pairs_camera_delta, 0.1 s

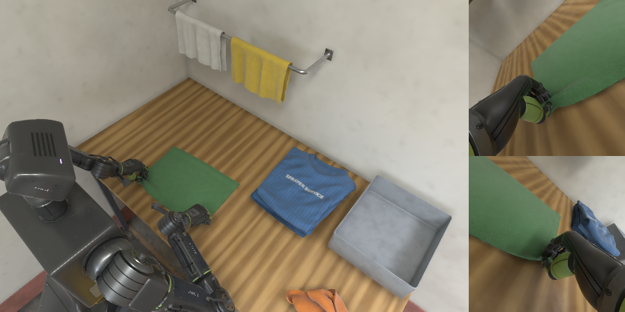R -143 255 1238, 4 58 81, 62 -65 43, 1, tips 17 46 118, 21 61 124, 4 63 123, -13 64 121, -28 66 110. L -398 101 1368, 5 60 80, -61 65 -45, 2, tips 17 -46 118, 20 -62 123, 4 -63 124, -12 -64 121, -28 -66 110. Base. Camera 1924, 0 -65 -76

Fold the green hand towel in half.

R: position x=+1 y=+0 z=+2 rotation rx=-0.1 ry=+0.0 rz=+0.1 grip=+1 thumb thumb_x=-1 thumb_y=-4 thumb_z=+2 index index_x=+0 index_y=-3 index_z=+0 middle middle_x=+0 middle_y=-1 middle_z=+1 ring ring_x=+0 ring_y=-4 ring_z=+0 little little_x=+0 little_y=-4 little_z=+0 | L: position x=+1 y=+1 z=+2 rotation rx=-0.1 ry=+0.0 rz=+0.0 grip=-2 thumb thumb_x=-1 thumb_y=+2 thumb_z=+1 index index_x=+0 index_y=+6 index_z=-1 middle middle_x=+0 middle_y=+3 middle_z=-1 ring ring_x=+0 ring_y=+4 ring_z=+0 little little_x=+0 little_y=+4 little_z=-1 | base forward=+0 left=+0 turn_left=+0.0
